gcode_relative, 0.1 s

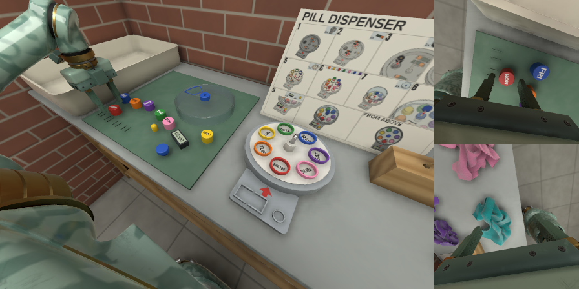R 359 -523 218, 0 0 -100, -100 -1 0, 110. L 403 562 49, 0 -1 -100, 100 6 0, 49. Base. Head 32 50. Camera 237 41 331, 54 34 -77, 53 -85 0

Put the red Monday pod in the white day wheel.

T2 G91 G1 X0.6 Y0.4 Z-4.8
